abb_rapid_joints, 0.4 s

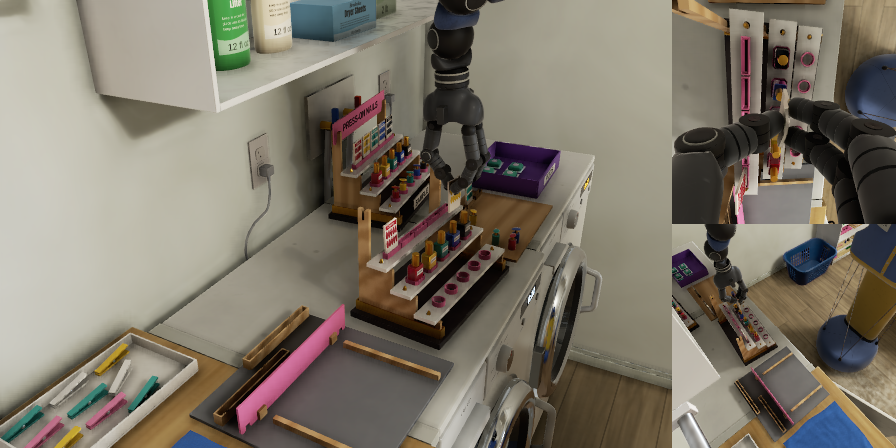R joints 117 30 -125 89 -73 27 -32, 842 -235 233, -7 -1 -100, -100 5 7, 0, tips 0 -11 176, 15 12 178, -15 9 178. Torso joints 738. Camera 431 815 720, 48 -75 -46, -85 -53 -4
MoveAbsJ [117.1,29.6,-124.7,88.9,-73.0,26.8,-32.4], vmax, fine, tool0;
g_MoveTo 0.0;
Set_thumb [0.0,-11.0,176.4];
Set_index [15.2,12.0,177.6];
Set_middle [-15.2,9.5,178.3];
Set_torso [738.5];

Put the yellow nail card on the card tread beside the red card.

MoveAbsJ [113.2,21.8,-122.5,81.0,-71.8,27.2,-29.6], vmax, fine, tool0;
Set_thumb [0.0,-8.8,175.5];
Set_index [15.2,10.6,177.0];
Set_middle [-15.2,6.6,177.4];
